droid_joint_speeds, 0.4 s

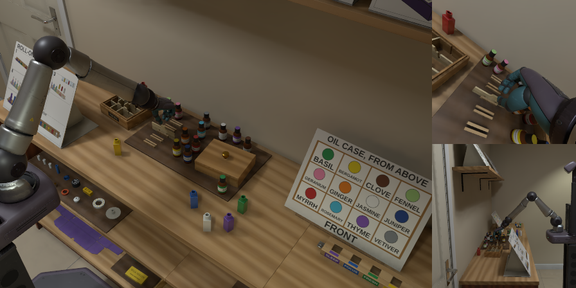R joints -3 44 -17 92 -102 -15 104, 666 -63 88, 6 0 -100, 100 -1 6, 12, tips 15 33 124, 24 61 125, 6 61 125, -10 40 66, -21 39 60. Torso joints 724. Base. Camera -330 -1042 1207, 60 43 -67, 59 -80 2

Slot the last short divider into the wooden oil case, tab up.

[0.24, 0.13, 0.34, -0.01, 0.54, 0.19, -0.70, 0.87, 0.000, 0.000, 0.000, 0.000, 0.000, 0.000, 0.000, 0.000, 0.000, 0.000, 0.000, 0.000, 0.000, 0.000, 0.000, 0.000, 0.000, 0.000, 0.000]
